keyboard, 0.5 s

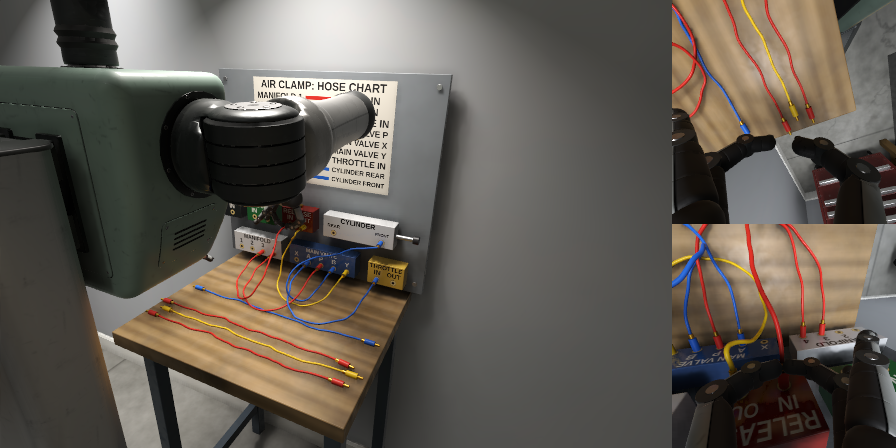R -145 433 1047, -13 98 13, -91 -17 39, 0, tips 0 -11 130, 23 87 142, 0 6 132, -23 78 145. L -419 477 843, 2 100 3, -79 4 -61, 16, tips 0 18 129, 23 -102 130, 0 -16 131, -23 -100 131. Base. Camera 604, 1 37 93, 100 -3 0

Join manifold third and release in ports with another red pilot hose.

R> a8 f8 s18 thumb 0 1 -1 middle 0 -1 -1 L> d1 f1 w1 x1 B 1 0 0.0
